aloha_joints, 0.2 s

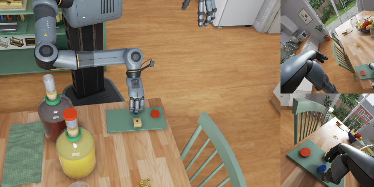R joints 58 33 -73 103 28 -92 99, 574 -10 70, -1 0 -100, 94 -33 -1, 41, tips 17 18 123, 26 76 125, 6 76 125, -15 76 121. L joints 94 76 -51 89 -95 93 -146, 565 198 473, 0 0 -100, -100 0 0, 96, tips 17 13 122, 29 -106 123, 6 -107 125, -18 -107 121. Torso joints 587. Camera 1181 -431 939, -55 39 -73, 49 87 9
[1.632, 1.329, -0.883, 1.549, -1.655, 1.616, -2.544, 1.00, 0.017, 0.013, 0.122, 0.029, -0.106, 0.123, 0.006, -0.107, 0.125, -0.018, -0.107, 0.121, 1.008, 0.575, -1.270, 1.797, 0.491, -1.613, 1.732, 0.43, 0.017, 0.018, 0.123, 0.026, 0.076, 0.125, 0.006, 0.076, 0.125, -0.015, 0.076, 0.121, 0.587]

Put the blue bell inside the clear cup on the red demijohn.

[1.632, 1.329, -0.883, 1.549, -1.656, 1.615, -2.544, 1.00, 0.017, 0.013, 0.122, 0.029, -0.106, 0.123, 0.006, -0.107, 0.125, -0.018, -0.107, 0.121, 1.005, 0.574, -1.272, 1.793, 0.488, -1.607, 1.732, 0.42, 0.017, 0.019, 0.124, 0.026, 0.074, 0.125, 0.006, 0.074, 0.125, -0.015, 0.074, 0.121, 0.587]
